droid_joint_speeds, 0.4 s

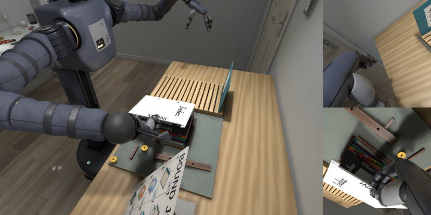R joints 97 78 -108 94 136 -69 94, 477 -305 142, 4 99 -14, 0 -14 -99, 0, tips 16 40 124, 26 53 125, 7 53 125, -10 40 60, -19 35 60. L joints 59 62 -30 116 65 -97 37, 514 325 249, 0 0 -100, -100 0 0, 96, tips 15 12 123, 21 -106 124, 4 -106 125, -12 -107 122, -28 -104 102. Torso joints 634. Base. Camera 634 -723 578, -23 72 -65, 96 29 -2

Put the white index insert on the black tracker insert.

[-0.08, -0.08, -0.03, -0.01, 0.09, 0.05, -0.01, 1.00, 0.000, 0.000, 0.000, 0.000, 0.000, 0.000, 0.000, 0.000, 0.000, 0.000, 0.000, 0.000, 0.000, 0.000, 0.000, -0.01, 0.00, 0.00, 0.00, -0.01, 0.01, 0.00, 0.00, 0.000, 0.000, 0.000, 0.000, 0.000, 0.000, 0.000, 0.000, 0.000, 0.000, 0.000, 0.000, 0.000, 0.000, 0.000, 0.004, 0.000, 0.000, 0.000]
